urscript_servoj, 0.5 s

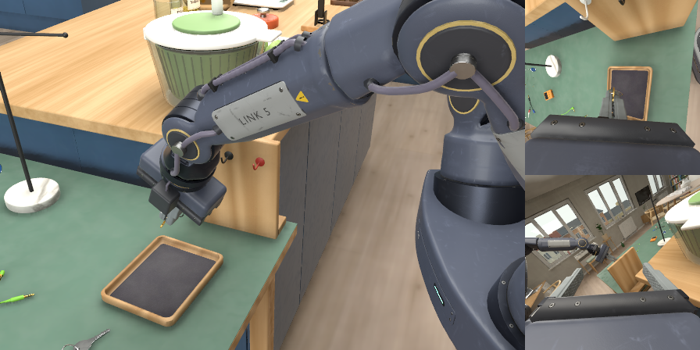R joints 66 -6 -3 138 68 90 55, 304 -278 1057, 77 63 -7, 55 -72 -43, 110. L joints -9 43 10 90 -14 29 84, 573 5 905, 32 -40 -86, -79 39 -47, 2. Torso joints 466. Camera 419 605 1350, 3 -85 -53, -100 -3 0
servoj([1.1451, -0.1053, -0.0570, 2.4074, 1.1806, 1.5654, 0.9667]) # right
rq_move(0) # right
servoj([-0.1654, 0.7473, 0.1714, 1.5694, -0.2467, 0.5082, 1.4653]) # left
rq_move(251) # left
set_torso([0.466])

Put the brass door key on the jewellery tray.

servoj([-0.4223, 0.8544, -0.1757, 1.6362, -0.4858, 0.2439, 1.5569]) # left
rq_move(254) # left
